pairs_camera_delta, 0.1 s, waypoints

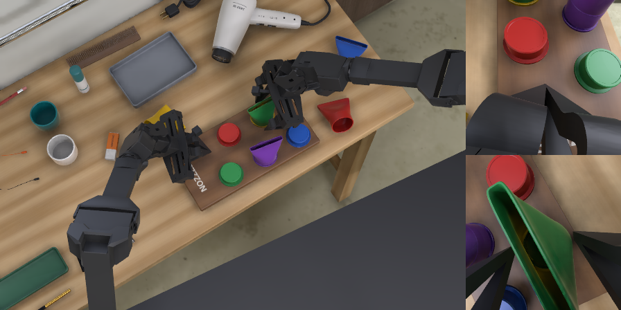R 70 -90 1685, -33 41 85, -27 -90 33, 66. L -60 -6 1667, 59 14 79, 20 93 -31, 0. Camera 1596, -3 -33 -94

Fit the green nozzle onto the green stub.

R: position x=-1 y=+0 z=-1 grip=-1 | L: position x=+0 y=+0 z=+0 rotation rx=-0.3 ry=+0.2 rz=+0.3
